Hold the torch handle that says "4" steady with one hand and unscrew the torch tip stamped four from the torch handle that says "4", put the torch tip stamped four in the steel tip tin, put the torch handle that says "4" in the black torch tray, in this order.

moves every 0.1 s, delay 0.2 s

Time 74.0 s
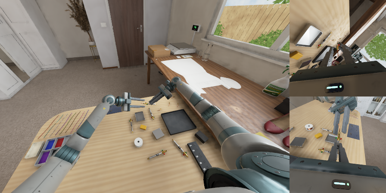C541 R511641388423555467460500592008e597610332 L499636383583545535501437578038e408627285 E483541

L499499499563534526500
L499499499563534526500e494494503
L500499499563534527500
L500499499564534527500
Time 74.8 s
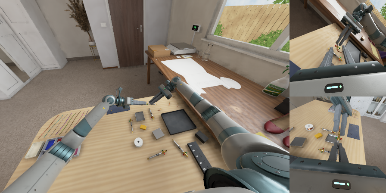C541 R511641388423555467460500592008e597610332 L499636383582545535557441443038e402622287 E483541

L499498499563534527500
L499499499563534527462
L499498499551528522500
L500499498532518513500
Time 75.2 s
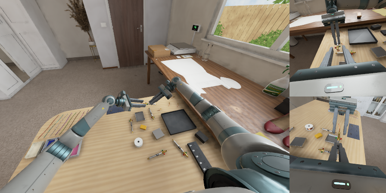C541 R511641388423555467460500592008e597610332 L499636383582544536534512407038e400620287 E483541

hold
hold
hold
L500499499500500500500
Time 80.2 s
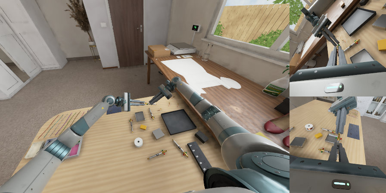C541 R511641388423555467460500592008e598610332 L499636383582544536505557418007e399619288 E483541

L500499498444470477500e508506499
L500499499439467474500
L500499499437466473500
L500499499437466473500
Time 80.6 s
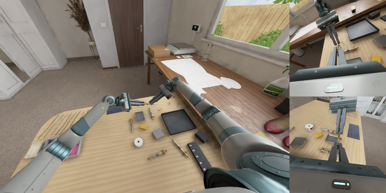C541 R511641388423555467460500592008e597610332 L499636383582545536531517407007e399620288 E483541

L500499499437466473500
L500499498437466473500
L500499498437466473500
L500499498437466473500
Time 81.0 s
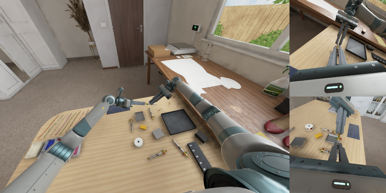C541 R511641388423555467460500592008e597610332 L499636383582545535557445438007e402622287 E483541

L500498499437466473500
L500498499437466473500e513508499
L500499499437466473500
L500499498437467473500
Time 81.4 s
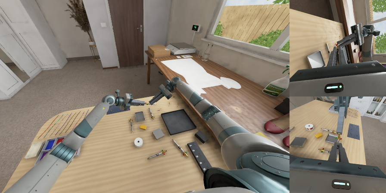C541 R511641388423555467460500592008e597609332 L499636383582545535543411513007e404624286 E483541

L500499499444470476500
L500498498462480484500
L500498499480490492531
hold
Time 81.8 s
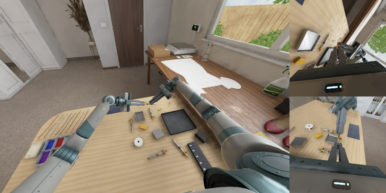C541 R511641388423555467460500592008e597610332 L499636383582545535503435576007e407627285 E483541

hold
hold
L499499498508504503500
L499499498526514510500
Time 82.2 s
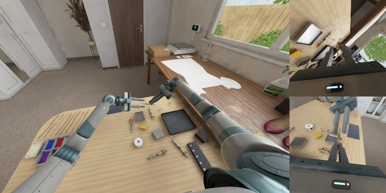C541 R511641388423555467460500592008e597610332 L499636383582545535496444583038e408627286 E483541

L499499498544524518500
L499499499557530523500
L499499499562533526500
L499499499563534526500
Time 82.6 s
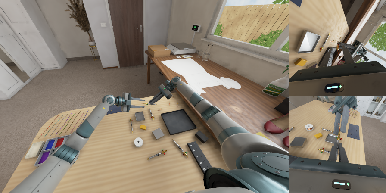C541 R511641388423555467460500592008e597610332 L499636383583545534516423562038e407626286 E483541

L500498499563534527500
L500499499563534526500
L499499499564534526500
L499499499564534526500
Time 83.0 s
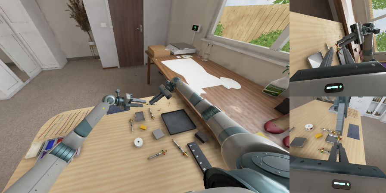C541 R511641388423555467460500592008e597610332 L499636383582545535551415489038e404624287 E483541

L499499499563534526500
L500498499563534527500
L499498499563534527500e498496503
L499499499564534527500
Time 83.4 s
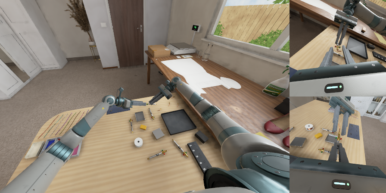C541 R511641388423555467460500592008e598610332 L499636383582545535552465422038e401621287 E483541

L499499499563534526462
L499499499551528521500
L500498499532518513500
L500499498
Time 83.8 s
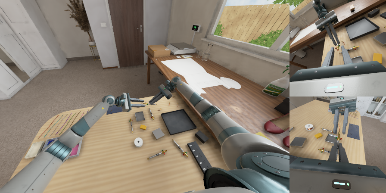C541 R511640388423555467460500592008e597610332 L499636383582544536518539410015e399620288 E483541

hold
hold
hold
L500499499497498499500
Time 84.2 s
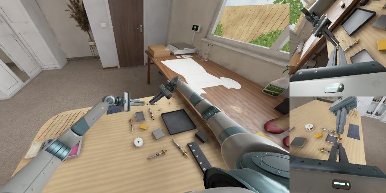C541 R511640388423555467460500592008e598610332 L499636383582544535505557418008e399619288 E483541

L500499499481489492500
L500499499462479484500
L500499498446471477500
L500499498439468474500
L500499498437466474500
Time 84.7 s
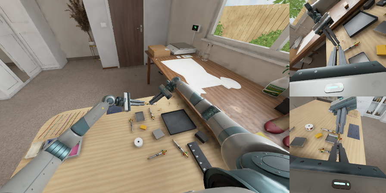C541 R511641388423555467460500592008e597610332 L499636383582544536516542411008e399620288 E483541

L499499499437466474500
L500498499437466474500
L500499499437466473500
L500499499437466473500e511509498
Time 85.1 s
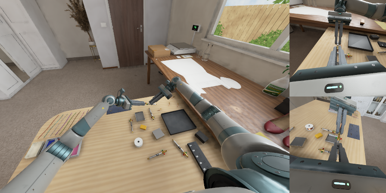C541 R511640388423555467460500592008e597609332 L499636383582545535551470419008e401621287 E483541

L500499498437466473500
L500499498437466473500
L500498498437466473500
L500498499437466473500
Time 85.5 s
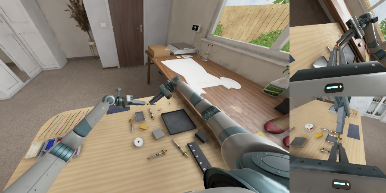C541 R511640388423555467460500592008e597610332 L499636383582545535553417483007e403623287 E483541

L500499499437466473500
L500499499444470476500
L500498499462480484500
L500498498480490492531
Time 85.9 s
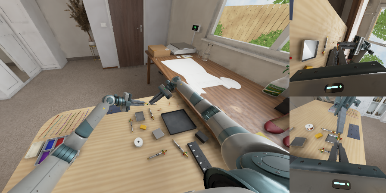C541 R511640388423555467460500592008e597609332 L499635383582544535518421558007e406626286 E483541

hold
hold
L499499499
L499499499508504503500
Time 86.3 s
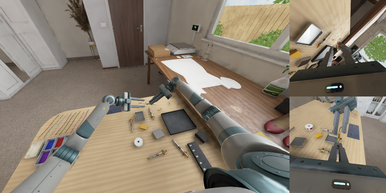C541 R511640388423555467460500592008e597610332 L499635383582545535496443582038e407627285 E483541

L499499499526514511500
L499499499544524518500e497495502
L499499499557530524500
L499499499561533526500
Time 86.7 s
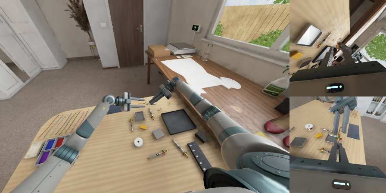C541 R511640388423555467460500592008e597610332 L499635383582545535501437578038e407626286 E483541

L499499499563534526500
L499498499563534526500
L500499499563534526500
L500499499564534526500
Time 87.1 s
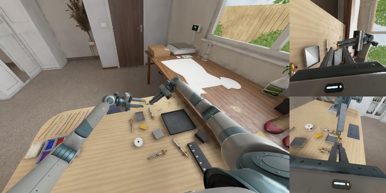C541 R511641388423555467460500592008e597610332 L499636383582545535541411518038e404624286 E483541

L500499499564534527500
L499499499564534527500
L500498498563534527500
L499498498563534527500
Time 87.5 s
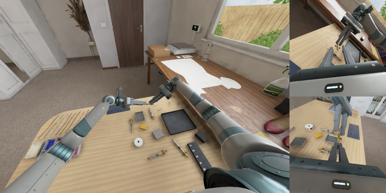C541 R511641388423555467460500592008e597610332 L499636383582545535557441443038e402622287 E483541

L499498499563534526500e497496503
L499499499563534526462
L500499499551528521500
L500499498532518514500
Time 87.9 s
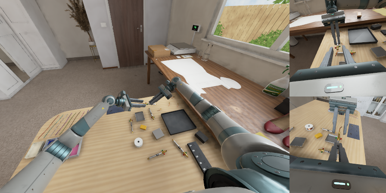C541 R511641388423555467460500592008e597610332 L499636383582545536534512407038e399620288 E483541

hold
hold
L499499499
hold
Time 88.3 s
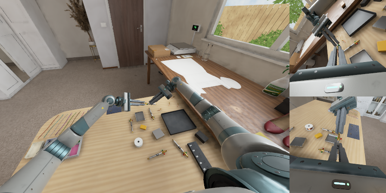C541 R511640388423555467460500592008e598610332 L499635383582544536505556417008e398619288 E483541

hold
L500499499481489492500
L500499499461479483500
L500499499445470477500
L499499499439467474500
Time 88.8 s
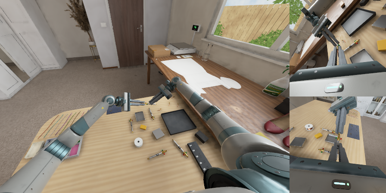C541 R511640388423555467460500592008e598610332 L499635383582544535507554416007e398619288 E483541

L499499499437466474500
L499499498437466473500e510508498
R499498499 L500499498437466473500
L500499498437466473500
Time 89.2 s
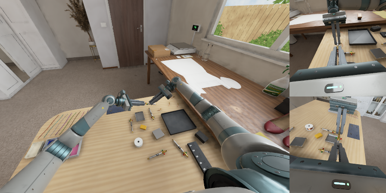C541 R511641388423555467460500592008e597610332 L499635383582545535544489411007e400620288 E483541

L500499498437466473500
L500499498437466474500
L500499499436466474500
L500499499436466473500
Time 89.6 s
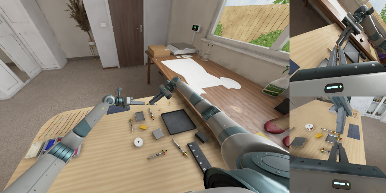C541 R511641388423555466460500592008e597610332 L499636383582544535556426464007e402623287 E483541

L500499499436466473500
L500499498437466473500
L501498498444470476500e513508499
L500498498462480484500
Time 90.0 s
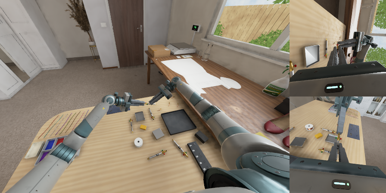C541 R511641388423555467460500592008e597610332 L499636383582545535529414542007e405625286 E483541

L500498498481490492531
hold
hold
hold
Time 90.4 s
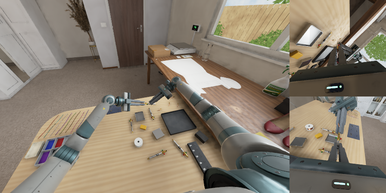C541 R511640388423554467460500592008e597610332 L499636383582545535496442582008e408627285 E483541

hold
L500499499
L500499499507504503500
L500499499525514510500
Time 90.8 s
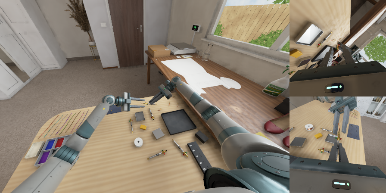C541 R511640388423555467460500592008e597610332 L499635383582545535496443582038e408627285 E483541

L499499499544524518500
L499499499557530524500
L499498499562533526500
L499498499563534526500
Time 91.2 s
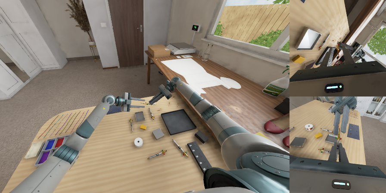C541 R511640388423555467460500592008e597610332 L499636383583545535510428568039e407626286 E483541

L499498499563534526500
L499499499563534526500
L499499499563534527500
L499499499563534527500
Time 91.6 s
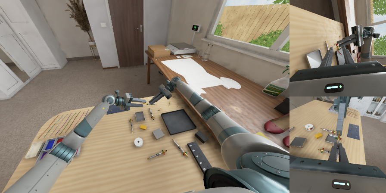C541 R511640388423555467460500592008e597610332 L499635383582545535548412498039e403623287 E483541

L500499499563534527500
L500499499563534526500e497496502
L500498499564535526500
L499499499564535526500
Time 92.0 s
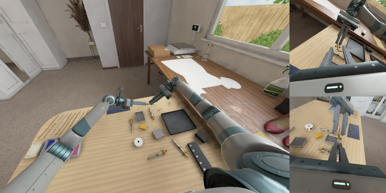C541 R511640388423555467460500592008e597610332 L499636383582545535555456429039e400621287 E483541

L499499499563534527462
L499499498551527521500
L500499498532517513500
hold
